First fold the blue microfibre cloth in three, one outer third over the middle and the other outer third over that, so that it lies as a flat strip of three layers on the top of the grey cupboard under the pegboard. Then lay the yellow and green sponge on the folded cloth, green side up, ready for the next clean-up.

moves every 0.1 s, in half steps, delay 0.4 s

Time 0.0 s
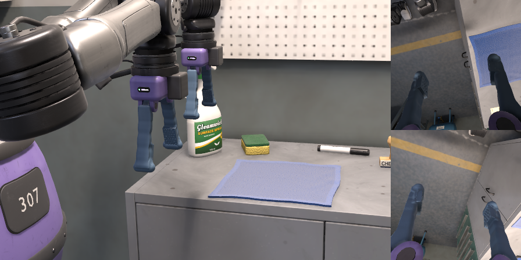C515 R483568469500600500531500595100e459524393 L499569548500600500531500595100e452506613

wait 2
L501500504500496500500
L502500508500490500500
L501500512500486500500
L502502516498480500500e486508509
L501504520498474500500e482508510
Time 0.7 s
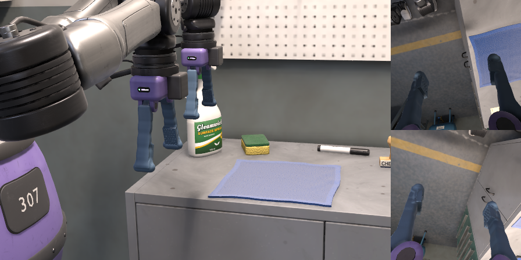C515 R483568468500600500531500595100e459524393 L499569549500600500530500595100e452506613

L501504522498470500500e482512512
L502504524498464500500
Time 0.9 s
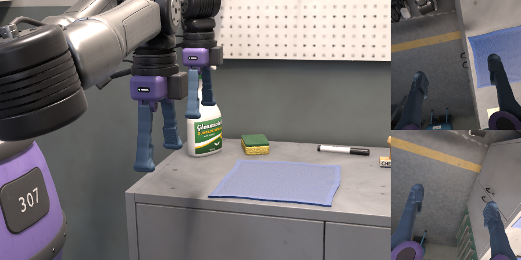C515 R483568468500600500531500595100e459524393 L499569550500600500525500597100e451507614

L500506527496460501500
L498510527497458503500e479526517
